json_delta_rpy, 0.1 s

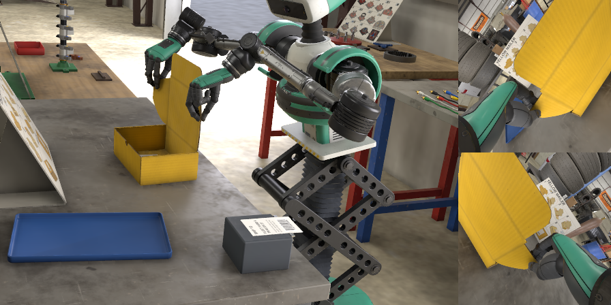R 498 -143 199, 14 -8 -99, 88 47 8, 0, tips 15 41 124, 24 52 125, 7 53 124, -10 42 56, -22 42 51. L 468 176 197, 12 11 -99, -96 28 -8, 0, tips 15 -41 124, 25 -52 125, 6 -53 125, -10 -42 56, -22 -42 51. Base. Camera 1019 1712 688, -36 -87 -34, -93 35 9

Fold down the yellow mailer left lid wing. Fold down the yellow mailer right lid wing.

{"right": {"position": {"x": 2.3, "y": 2.3, "z": -0.4}, "rotation": {"roll": 0.5, "pitch": -1.0, "yaw": 4.1}}, "left": {"position": {"x": 3.0, "y": -1.2, "z": 0.4}, "rotation": {"roll": -0.4, "pitch": -0.6, "yaw": -4.2}}}
